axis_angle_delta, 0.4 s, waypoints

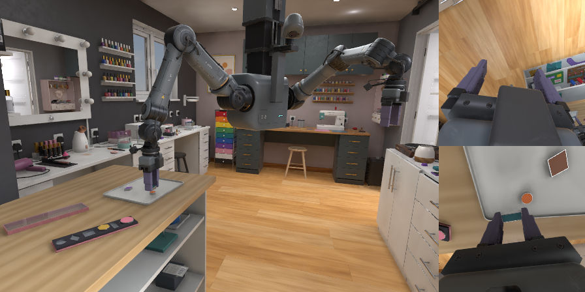R 17 -636 54, -1 0 -100, -54 84 1, 37. L 592 49 311, 0 0 -100, 0 -100 0, 94. Base. Camera 914 -1077 401, -74 65 -19, 66 75 2

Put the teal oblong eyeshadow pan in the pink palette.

right position: 6.4 -8.7 0.0; rotation: 0.00 -0.01 1.00 25.2; gripper: 3.5
left position: 0.0 0.0 0.0
base: 0.0 0.0 0.0
